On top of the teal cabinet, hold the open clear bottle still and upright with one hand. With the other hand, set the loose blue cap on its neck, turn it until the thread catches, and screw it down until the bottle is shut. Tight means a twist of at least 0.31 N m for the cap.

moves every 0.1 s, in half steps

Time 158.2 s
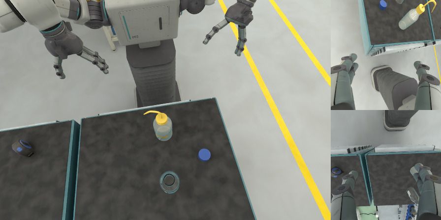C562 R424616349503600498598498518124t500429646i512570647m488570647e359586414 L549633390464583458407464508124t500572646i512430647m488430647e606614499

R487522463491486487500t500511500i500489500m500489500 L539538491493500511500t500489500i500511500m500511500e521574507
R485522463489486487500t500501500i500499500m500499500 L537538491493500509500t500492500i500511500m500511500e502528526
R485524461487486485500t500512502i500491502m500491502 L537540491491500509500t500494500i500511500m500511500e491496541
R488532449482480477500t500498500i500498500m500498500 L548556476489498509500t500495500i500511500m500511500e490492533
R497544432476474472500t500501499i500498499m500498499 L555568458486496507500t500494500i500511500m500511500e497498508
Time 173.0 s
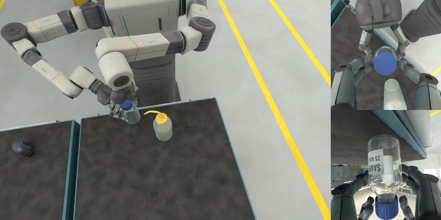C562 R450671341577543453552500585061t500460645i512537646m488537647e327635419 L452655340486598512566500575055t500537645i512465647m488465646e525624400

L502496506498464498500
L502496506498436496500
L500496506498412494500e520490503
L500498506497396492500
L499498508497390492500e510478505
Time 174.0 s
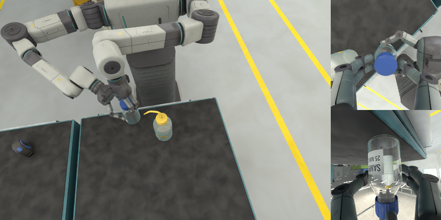C562 R450671341577543453552500585061t500460645i512537646m488537647e327635419 L451655341496600495425500566055t500537645i512464647m488465646e528617402

L500496502508388497500
L502500502508400499500e472492502
L502498500506420500500
L502496500502446500500
L500496502502474500500
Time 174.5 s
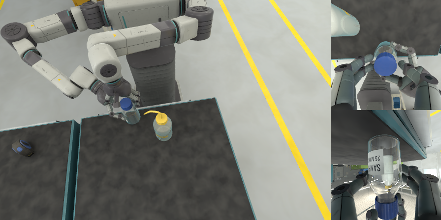C562 R450671341577543453552500585061t500460645i512537646m488537647e327635419 L451655340500600499400500494055t500537645i512464647m488465646e523614403

hold
hold
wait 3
L504496502
hold
hold
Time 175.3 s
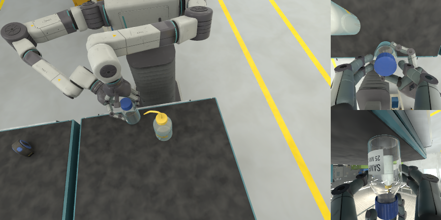C562 R450671341577543453552500585061t500460645i512537646m488537647e327635419 L451655340500600500400500491055t500537645i512464647m488465646e523614403

hold
Lt500495501i500506500m500505501
Lt500489501i500511500m500511501
Lt500495500i500504500m500504500
Lt500491498i500508499m500507499
L502498504t500480493i500515496m500516496
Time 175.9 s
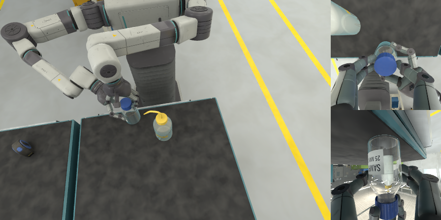C562 R450671341577543453552500585061t500460645i512537646m488537647e327635419 L451655340500600500400500491040t500529645i512473647m488471647e523614403

Lt500469487i500524492m500525492
L502498504500512500500t500468486i500524491m500526491
L502498506498536500500i500524492m500527491
L503498508498564500500t500474490i500520494m500522493
L503498508500588500500t500478493i500516496m500519495e498512496
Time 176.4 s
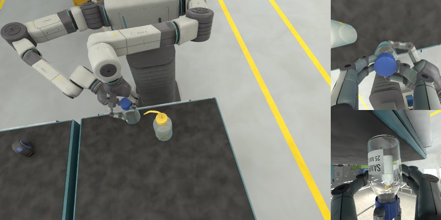C562 R450671341577543453552500585061t500460645i512538646m488537647e327635419 L451655340500600499401500515037t500527645i512474646m488472646e523615403

L502498506502604500500t500475491i500518494m500521494e494508498
L502500506500612500500t500473489i500521493m500523492
L504500506500612500500t500470487i500523492m500525491
L506498506500612500500t500470488m500525492
L506498504500610498500e494510496
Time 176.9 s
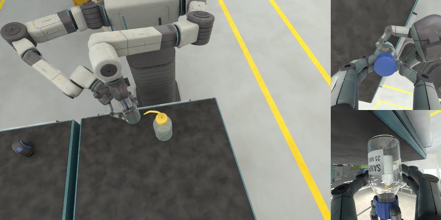C562 R450671342577543453552500585061t500460645i512538646m488537647e327635419 L451655341500600499455500589037t500527645i512474646m488472646e524618402

L504498504500610498500
L504498504500610498500
L506498504502612500500e494512496
L508498501502612500500
L506498502500610500500
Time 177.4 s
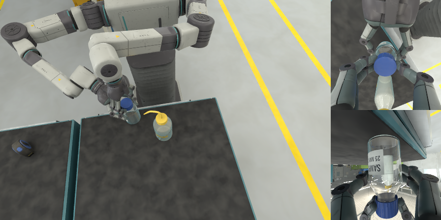C562 R450671341577543453552500585061t500460645i512537646m488537647e327635419 L451655341500600500557500582037t500527645i512474646m488472646e524620401

L506500502500610498500e496508500
L506500502500614498500
L506498500500610498500
L504498500500612500500t500472489e490508497
L504498500500612500500e494490502
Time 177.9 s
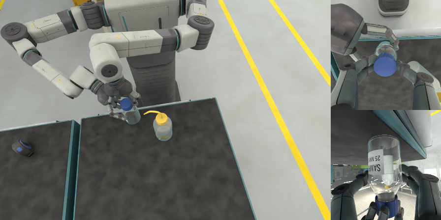C562 R450671341577543453552500585061t500460645i512537646m488537647e327635419 L452655341500600500600500497037t500527645i512474646m488472646e524622400

L504498500500610500500e492484503
L504500500500610498500
L502500500500610498500e488506499
L502498500500612500500
L500498500500610500500
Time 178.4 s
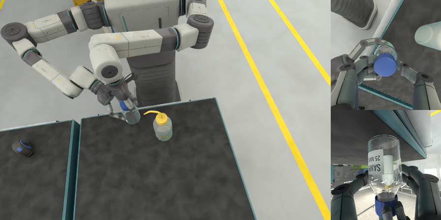C562 R450671341577543453552500585061t500460645i512537646m488537647e327635419 L452656340500600500554500416037t500527645i512474646m488472646e524621401

L500500500498612500500e492506499
L500500502498614498500t500474491i500520494m500523493
L500500502500604498500t500472489i500522493m500525492
L500500502500584500500
L500500502500564500500
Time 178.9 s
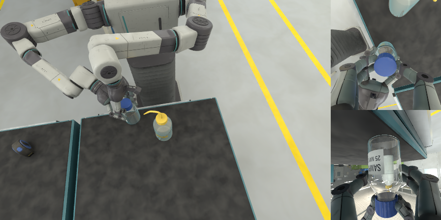C562 R450671341577543452553500585061t500460645i512537646m488537647e327635419 L451656340500600500471500404037t500527645i512474646m488472646e522623400

L502500504500548500500e498496502
L502498504500532500500
L500498504498518500500
hold
hold
